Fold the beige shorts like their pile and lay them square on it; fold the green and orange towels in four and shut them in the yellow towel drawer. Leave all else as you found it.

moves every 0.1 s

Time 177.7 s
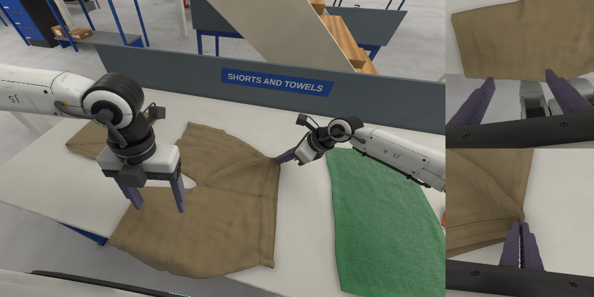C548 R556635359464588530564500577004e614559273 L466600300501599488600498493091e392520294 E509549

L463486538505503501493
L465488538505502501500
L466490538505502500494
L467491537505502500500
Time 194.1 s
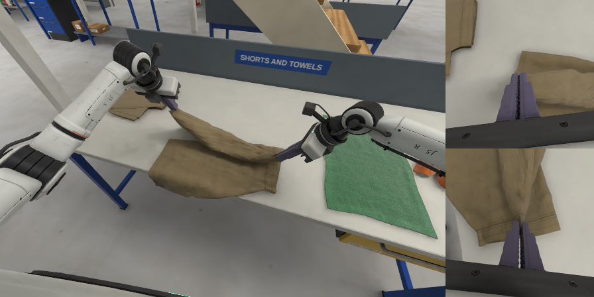C548 R552619350462588530562500579004e621553269 L457600393509585552598501482003e414569300 E509549

R497501498 L493496482502501499500
R497502497500502500500 L493497481502501500500
R497502497500502501500 L493497480502500500500
R497502497500502501500 L492497479503501499500
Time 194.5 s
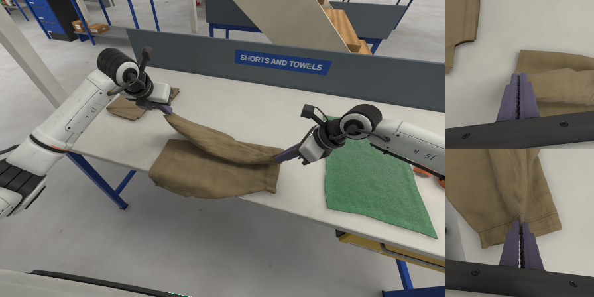C548 R550620348462587531564500577004e621553268 L454598384510583555598501481003e406572294 E509549

R497502497501502501500 L491497478503501499500
R497502497501502500500 L491499476503501499500
R498503496501502501500 L492499475503501499500
R498503496501502501500 L492500475503501499500
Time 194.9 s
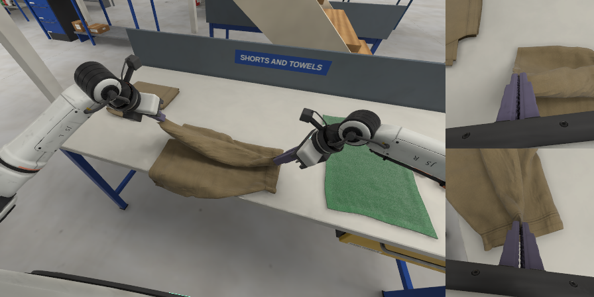C548 R549621347463586534567500575004e622554267 L451598374512580559598500480003e396573285 E509549

R498504496501503501500 L491502474504500499500e480503475
R498505496501503501500 L491507473504500499500
R499505495501502501500 L491512473504500500500
R499505495501502501500 L492516474504500500500
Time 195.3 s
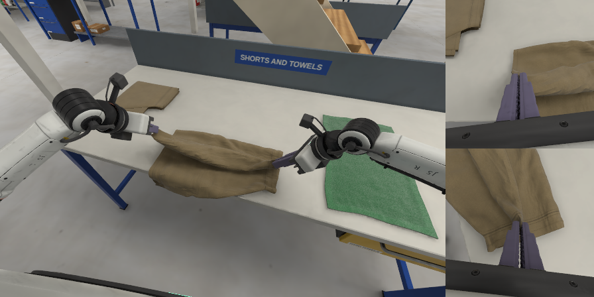C548 R549623345463585537569500572004e623555265 L447601362512575564598501480003e387574272 E509549

R499507495501503501500 L492519474504500499500
R499508494501503501500 L493521475503500499500
R499507494501503501500 L494521476503501499500
R500507495501502501500 L494520479503501499500
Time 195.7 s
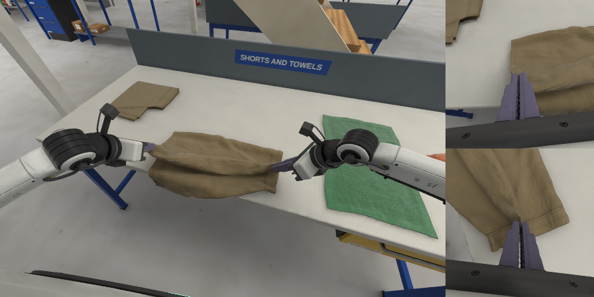C548 R548626343463584539573500569004e624557263 L444610351514572568598500479003e379571258 E509549

R499507496501502501500 L495519481503500499500
R499506497501503501500 L495519482503500500500
R500506497501503501500 L495518484504500500500
R500507496501503501500 L498517486503500499500e502512473
